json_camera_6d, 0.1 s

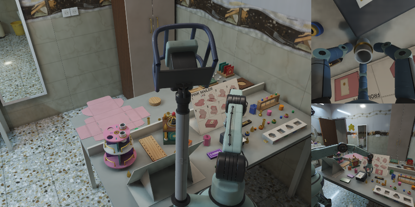R 521 154 1912, 4 83 55, -87 -24 42, 49, tips 0 -32 147, 28 16 147, -28 16 147. Base. Camera 1271, -4 -83 -56
{"arm": {"position": [0.521, 0.154, 1.912], "rotation": [-0.486, 0.498, -0.718, -0.873, -0.242, 0.423], "gripper": 0.049, "thumb": [0.000, -0.032, 0.147], "index": [0.028, 0.016, 0.147], "middle": [-0.028, 0.016, 0.147]}, "base": [0.000, 0.000, 0.000]}

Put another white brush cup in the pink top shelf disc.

{"arm": {"position": [0.521, 0.154, 1.912], "rotation": [-0.486, 0.498, -0.718, -0.873, -0.242, 0.423], "gripper": 0.042, "thumb": [0.000, -0.027, 0.147], "index": [0.024, 0.013, 0.147], "middle": [-0.024, 0.014, 0.147]}, "base": [0.000, 0.000, 0.000]}
